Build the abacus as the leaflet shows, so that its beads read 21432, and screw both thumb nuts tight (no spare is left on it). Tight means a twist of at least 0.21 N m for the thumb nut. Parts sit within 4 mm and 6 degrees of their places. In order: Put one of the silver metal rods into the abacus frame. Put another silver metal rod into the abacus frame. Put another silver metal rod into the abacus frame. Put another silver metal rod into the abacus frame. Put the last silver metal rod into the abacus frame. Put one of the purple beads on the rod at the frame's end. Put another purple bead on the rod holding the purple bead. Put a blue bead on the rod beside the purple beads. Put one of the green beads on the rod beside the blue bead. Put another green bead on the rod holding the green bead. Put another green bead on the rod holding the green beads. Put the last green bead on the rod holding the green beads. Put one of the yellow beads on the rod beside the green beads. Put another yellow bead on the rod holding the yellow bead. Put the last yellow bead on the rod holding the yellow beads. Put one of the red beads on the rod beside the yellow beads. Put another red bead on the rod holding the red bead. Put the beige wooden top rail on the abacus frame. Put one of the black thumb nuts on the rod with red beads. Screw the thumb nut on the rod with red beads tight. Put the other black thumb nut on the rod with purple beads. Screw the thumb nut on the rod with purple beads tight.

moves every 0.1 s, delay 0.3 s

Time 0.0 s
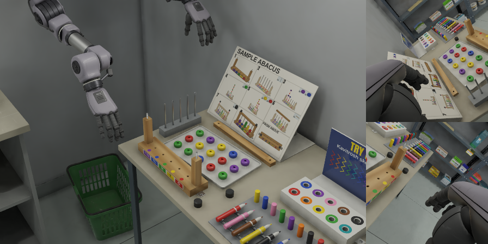C533 R439718577500600500559500419096t515488623i526605624m505606625r484606622l460602603e380650661 L512685686500600500441500581096t515512623i526395624m505394625r484394622l460398603e450657768

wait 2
Rr501490501l500498501
Rr504458494l505476507
Rr505437467l511447495
Rr503450447l512441467
Rr501479458l507463454
Rr500498478l501491467
Rr500500492l499502486
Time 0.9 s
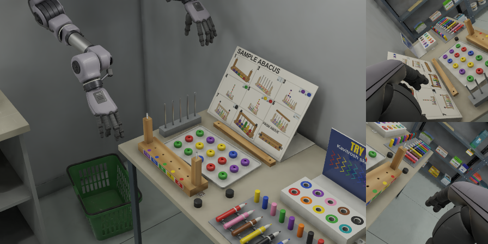C533 R439718577500600500559500419096t515488623i526605624m505606625r488561613l466573609e380650661 L512685686500600500441500581096t515512623i526395624m505394625r484394622l460398603e450657768

Rr500500496l500501494
R498494494t500504501i500497501m500496500
R494486484t500507501i499493501m500493500
R487475474t500509501i499490501m500490500
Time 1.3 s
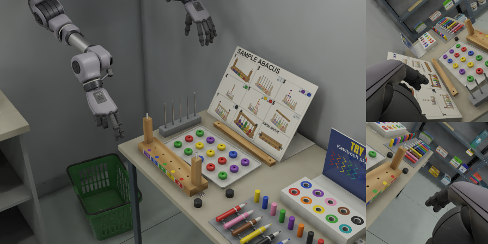C533 R439718577500600500559500419096t515488623i526605624m505606625r489540568l473538563e380650661 L512685686500600500441500581096t515512623i526395624m505394625r484394622l460398603e450657768

R480466469t500510500i499490500m500490500
R472461473t500510500i499491500m500489500
R466461480t500511500i499490500m500489500
R466466489t500511500i499490500m500489500
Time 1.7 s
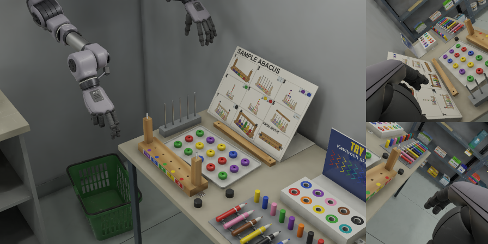C533 R436713571500600500559500419089t515495624i525598626m505599625r489540566l473538560e378650657 L512685686500600500441500581096t515512623i526395624m505394625r484394622l460398603e451657768

R471474495t500511500i499490500m500489500
R482485499t500511500i499490500m500489500
R492494500t500510500i499490500m500489500
Rt500510500i499489500m500490500
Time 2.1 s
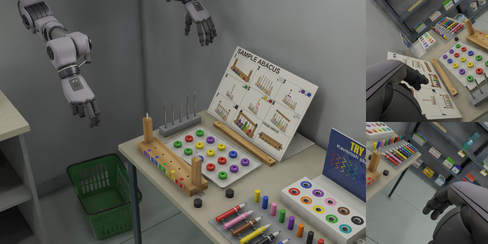C533 R423697563500600500559499419062t515508624i524585626m505585625r489540566l473537560e370652653 L512686686500600500441500581096t515512623i526395624m505394625r484394622l460398603e451657768

Rt500509500m500490500
R500500500t500509500i499493500m500495500
Rt500503500i500495500m500495500
Rt500504500 B501498505
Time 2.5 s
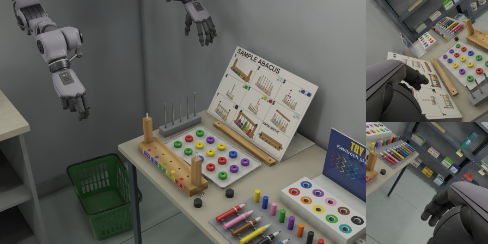C533 R419693562500600500559500419035t515521624i523572626m505571625r489540566l473537560e367653652 L512685686500600500441500581096t515512623i526395624m505394625r484394622l460398603e451657768

Rt500503499i500496499m500497499r500500499l500500499 B502495512
R500500500t501511497i500494498m500495498r500500497l500500498 B503492520
Rt500501500i500500499m500501500r500501500l500500499 B504489528
Ri500502501m500502501r500500501l500500501 B506486537
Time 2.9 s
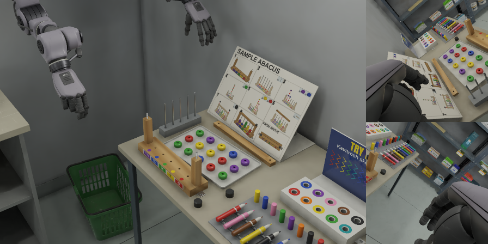C533 R419693562500600500559500419021t515528624i522564626m505564625r489540566l473537560e367653652 L512685686500600500441500581096t515512623i526395624m505394625r484394622l460398603e450657768

Ri500503501l500500501 B508483545
B509480551
B510478557
Rt500499500 B511476564
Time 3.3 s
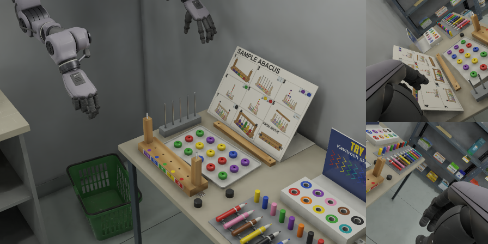C533 R429693562500600500565500424015t515532624i522562625m505563625r489540566l473537559e370653648 L512685692500600500435500576096t515512623i526395624m505394625r484394622l460398603e444657769

B513473571
B513472574
B514471577
B515469581
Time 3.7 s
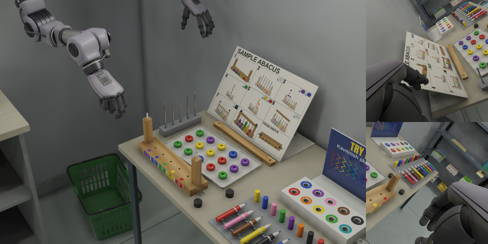C533 R450693563500600500577500436018t515531624i522563625m505564625r489540566l473537559e378653638 L510686705500600500423500564096t515512623i526395624m505394625r484394622l460398603e431657770

B516468584
B516468586
B516467587
B516467588
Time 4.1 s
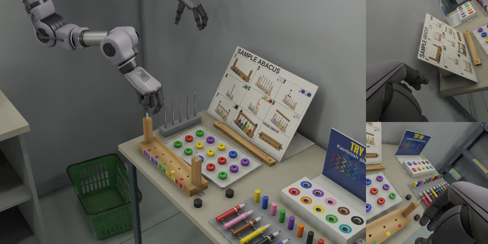C533 R478693570500600500589500455018t515530624i522563625m505564625r489540566l473537559e391653627 L505685723500600500411500545096t515512623i526395624m505394625r484394622l460398603e413657768

B516467587
B516468585
B515469583
B514470580
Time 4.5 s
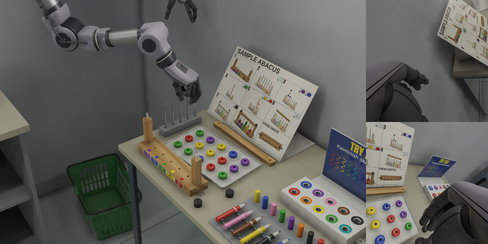C533 R509693587500600500598500481018t515530624i522563625m505564625r489540566l473537559e412653617 L493686741500600500402500519096t515512623i526395624m505394625r484394622l460398603e390657759

B513471575
B513473571
B512475565
B511478559
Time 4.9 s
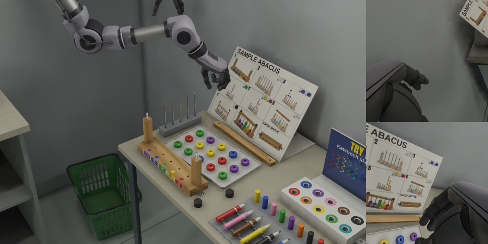C533 R529693606500600500600500502018t515530624i522563625m505564625r489540566l473537559e425653615 L481685753500600500400500498096t515512623i526395624m505394625r484394622l460398603e378657750

B509480553
B508482546
B506485539
B505488532
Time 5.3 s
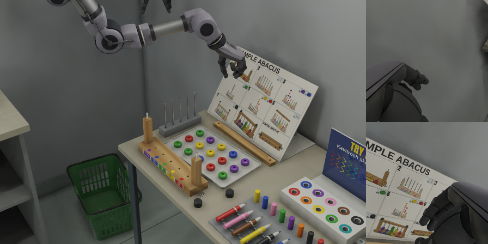C533 R543693626500600500598500522018t515530624i522563625m505564625r489540566l473537559e440653615 L468685761500600500402500478096t515512623i526395624m505394625r484394622l460398603e368657738

B504491523
B502494514
B501498506
hold
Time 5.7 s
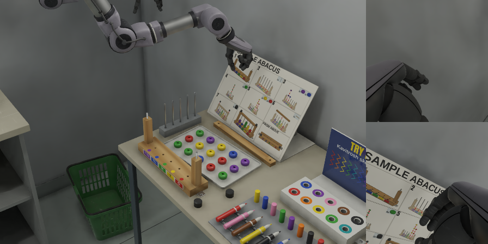C533 R550693640500600500594500533018t515530624i522563625m505564625r489540566l473537559e449653616 L459685765500600500406500467096t515512623i526395624m505394625r484394622l460398603e362657730

hold
hold
hold
hold
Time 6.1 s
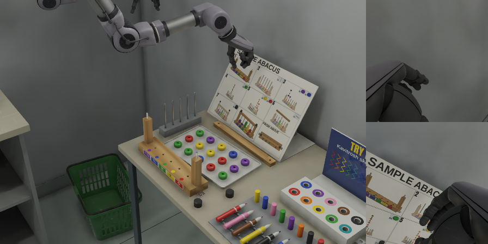C533 R551693643500600500593500535018t515530624i522563625m505564625r489540566l473537559e451653617 L457686766500600500406500465096t515512623i526395624m505394625r484394622l460398603e361657728

R495504502500496500500
R489508503500491500500
R482513505500487500500
R478515506500484500500
